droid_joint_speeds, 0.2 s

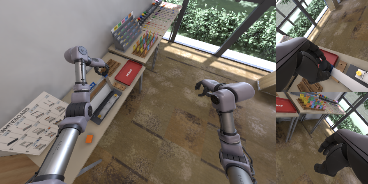R joints 14 39 121 36 -92 19, 501 -400 347, 0 0 -100, 100 0 0, 33, tips 15 23 124, 23 70 125, 5 71 125, -11 40 66, -27 37 59. L joints 56 9 58 39 -96 -57, 678 264 320, 0 0 -100, -49 87 0, 30, tips 16 -24 124, 22 -69 126, 5 -68 124, -12 -43 56, -28 -40 51. Torso joints 532. Base. Head 0 63. Camera 223 0 885, 45 0 -89, 0 -100 0

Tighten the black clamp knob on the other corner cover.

[0.02, -0.02, -0.01, -0.01, -0.01, -0.01, 0.66, 0.000, 0.000, 0.000, 0.000, 0.000, 0.000, 0.000, 0.000, 0.000, 0.000, 0.000, 0.000, 0.000, 0.000, 0.000, -0.62, -0.19, 1.08, -0.94, 0.47, 1.83, 0.68, 0.001, 0.008, 0.001, 0.001, -0.005, -0.004, 0.000, 0.000, 0.000, 0.000, 0.000, 0.000, 0.000, 0.000, 0.000, 0.001, 0.000, 0.000, 0.00, 0.00, 0.00]
